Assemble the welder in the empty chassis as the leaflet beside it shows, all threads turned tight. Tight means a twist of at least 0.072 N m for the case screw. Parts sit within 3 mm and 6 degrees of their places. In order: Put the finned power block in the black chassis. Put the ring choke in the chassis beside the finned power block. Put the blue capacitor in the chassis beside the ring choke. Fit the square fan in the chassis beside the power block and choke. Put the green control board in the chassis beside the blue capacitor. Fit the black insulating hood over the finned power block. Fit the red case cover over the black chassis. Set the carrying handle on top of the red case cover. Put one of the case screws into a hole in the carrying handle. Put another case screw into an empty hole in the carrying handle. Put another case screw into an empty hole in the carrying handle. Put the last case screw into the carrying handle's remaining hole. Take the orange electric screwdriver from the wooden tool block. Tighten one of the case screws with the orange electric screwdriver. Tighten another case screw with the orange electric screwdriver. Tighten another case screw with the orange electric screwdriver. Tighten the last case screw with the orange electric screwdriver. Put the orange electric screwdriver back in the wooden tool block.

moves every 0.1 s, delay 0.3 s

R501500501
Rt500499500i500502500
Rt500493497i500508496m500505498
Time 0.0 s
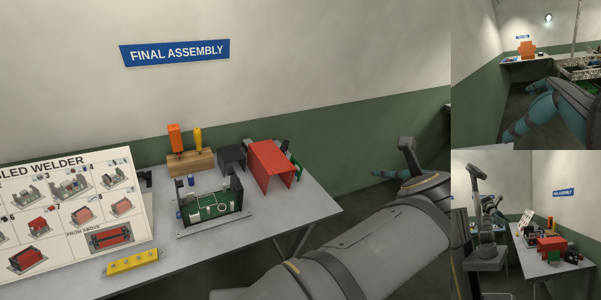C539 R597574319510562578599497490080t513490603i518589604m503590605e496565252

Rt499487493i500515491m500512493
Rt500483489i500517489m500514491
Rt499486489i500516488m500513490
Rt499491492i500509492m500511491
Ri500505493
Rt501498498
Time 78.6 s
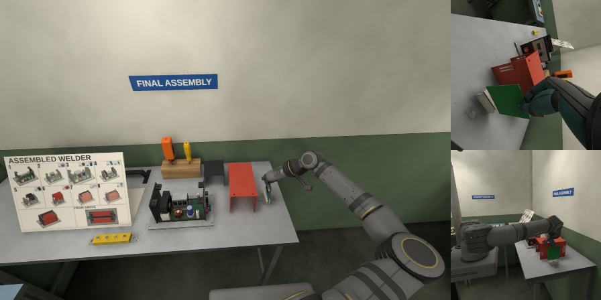C540 R547649379499590543400502494000t513536605i518546605m504545606e596608288

hold
hold
hold
R499491500
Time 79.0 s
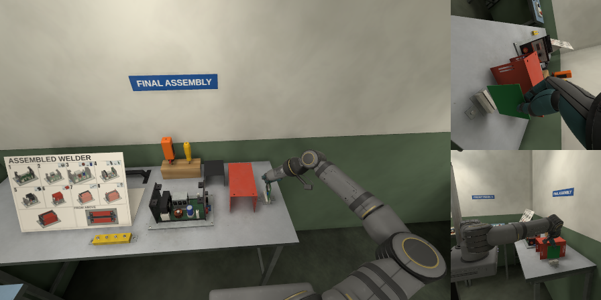C540 R547649378499590543400502494000t513536605i517546605m504545606e596607288

R497481500e498494503
R492467499500499500500e497489503
R486458497e495484505
R475452495500498500500
R466451493500497500500
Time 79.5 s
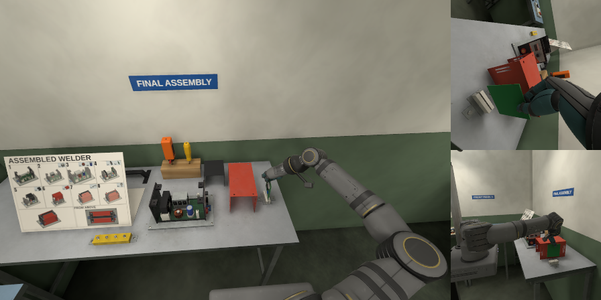C540 R546645378499590543400502494000t513536605i517546605m504545606e596606288

R457455491501497500500
R450461489501497501500
R445470488501497501500m500493496
R441477488501497501500e483482515
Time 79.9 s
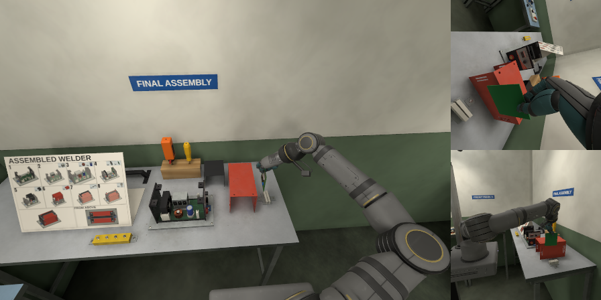C540 R537628377498590543400502492000t513536605i517546605m504545606e594599290

R438484488501497500500e481484517
R436490487501497501500
R436497487501497501500t500514495
R436502487501497501500
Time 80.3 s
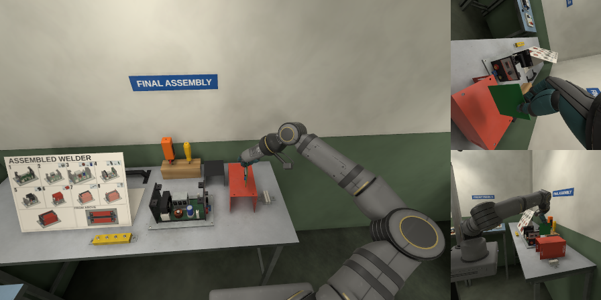C540 R518618373497590544401502488000t513536605i517546605m503544605e589591294

R437507487
R438510487
R445512489
R455512491e474493515
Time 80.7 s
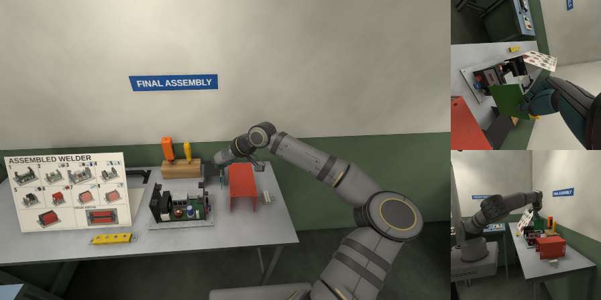C540 R495617368495589545401502485000t513536605i517546605m503544605e581585301

R469512494
R481514496
R491520498
R497527499
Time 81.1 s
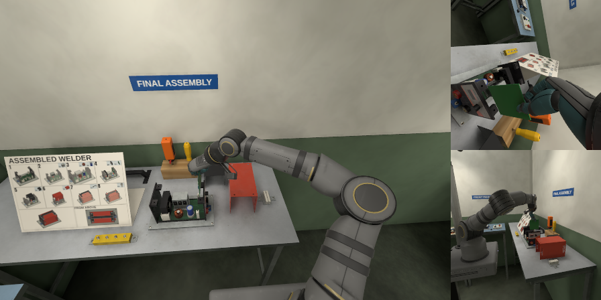C540 R476621365495589545401502485000t513536605i517546605m503544605e570580307

R500533500
R501535500
R501532500
R501526499
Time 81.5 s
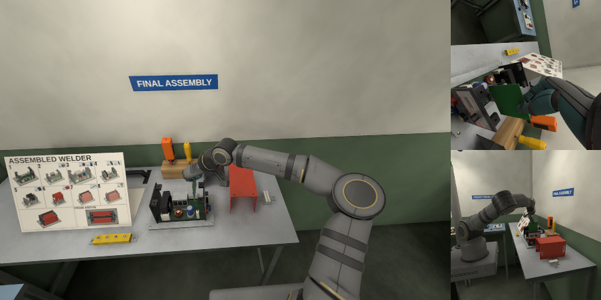C540 R472629364495589545401502485000t513536605i517546605m503544605e567581309

R501516499
hold
hold
hold
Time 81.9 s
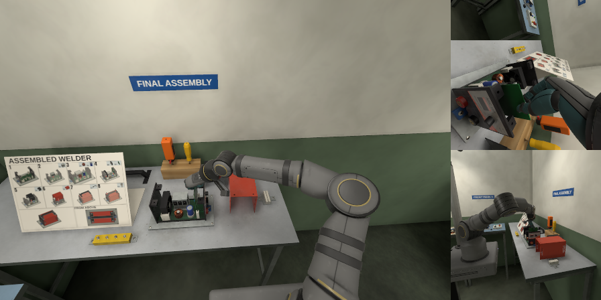C540 R472640364494589545401502484000t513536605i517546605m503544605e567583310

R500499501
hold
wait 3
R501500500499499499500
R501502501498498498500
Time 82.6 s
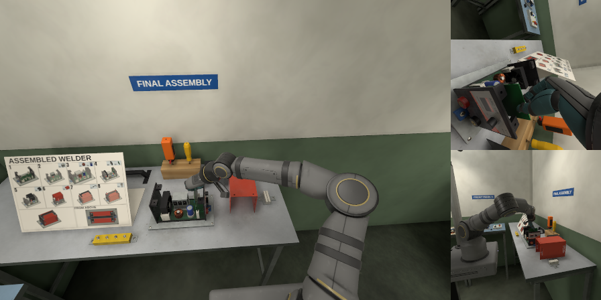C540 R472641364494589545401502484000t513536605i517546605m503544605e567583311

R501504501498497497500t499514495
R501506501499497497500
R501506501499498498500
R501506500
R501506500
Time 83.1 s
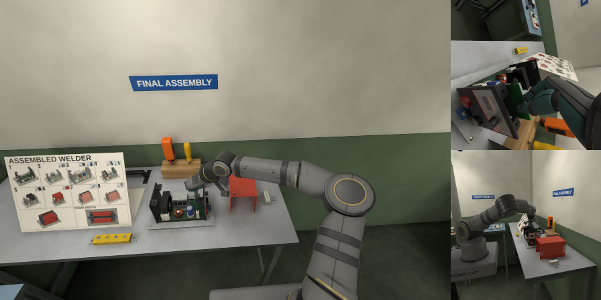C540 R472642364495590543402504482000t513536605i517546605m503544605e566585312

R501506500
R500506500
R500506500500501499500
R500506500501501497500
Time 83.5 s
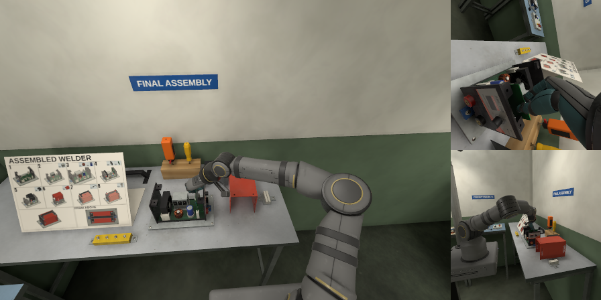C540 R473644364496591542402505481000t513536605i517546605m503544605e566586312

R500505500501502495500
R499505500501503495500
R499504500501503494500e490492500
R500504500502503494500
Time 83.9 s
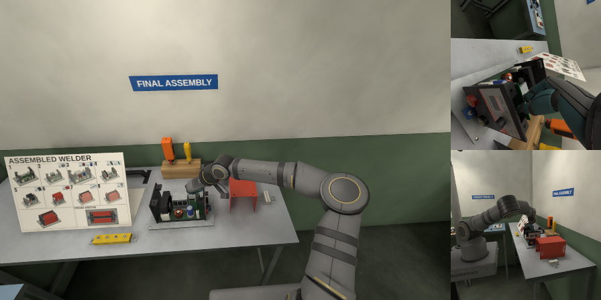C540 R473646364498590543402506481000t513536605i517546605m503544605e565585313

R500504500502503494500
R500504500501503494500
R499504500501503494500
R500503500501503494500
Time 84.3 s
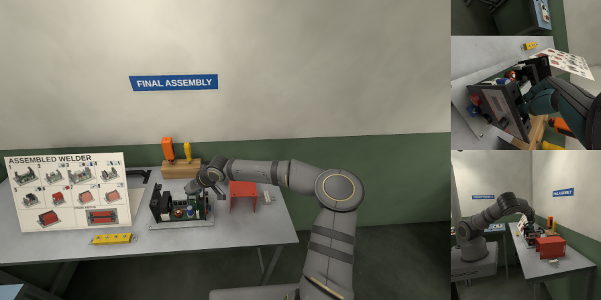C540 R473648364506589544402514485000t513536605i517546605m503544605e561582313

R500503500502503494500
R500504500502502494500
R499504500501502494500
R499504500501503495500
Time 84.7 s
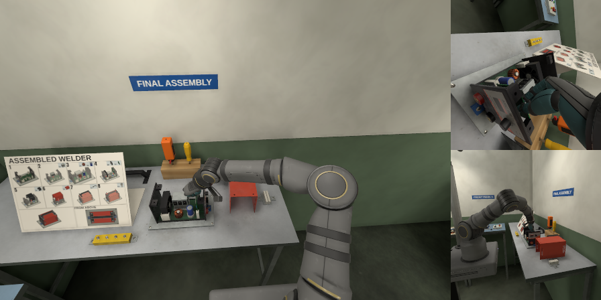C540 R473650364515588545403521489000t513535605i517546605m503544605e557579313

R500504500501503495500
R500504500502503494500
R500504500502503494500
R500505500501503495500
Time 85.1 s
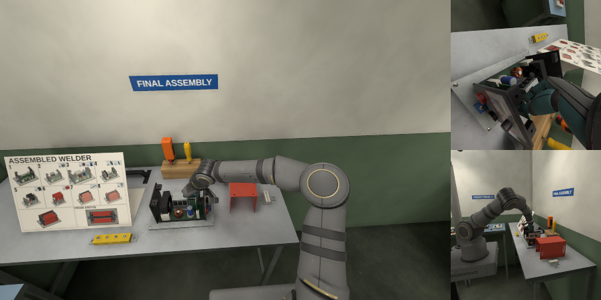C540 R472651364522586546404528493000t513535605i517546605m503544605e552577312

R501505500501502496500
R502506501
R502506501
R502506501
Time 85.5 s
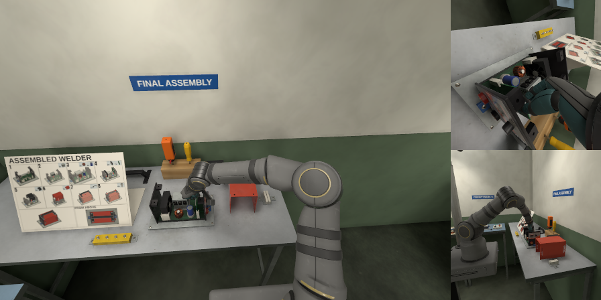C540 R472653364529584546406534496000t513535605i517546605m503544605e548575312

hold
R501502500
R501499500
hold
